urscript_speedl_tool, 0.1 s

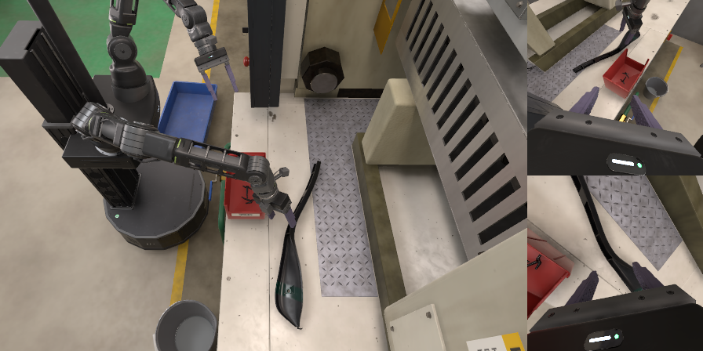R 71 1017 460, 32 94 -15, 79 -35 -51, 75. L -131 837 871, 36 74 -57, -91 13 -40, 70. Camera 1937, 1 85 53, 100 -1 0

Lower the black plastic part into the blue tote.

speedl(in_tool([-0.017, -0.006, 0.100, -0.08, 0.24, -0.68]), a=5) # right
rq_move(81) # right
speedl(in_tool([0.155, -0.007, 0.145, 0.00, 0.11, 0.32]), a=5) # left
rq_move(93) # left
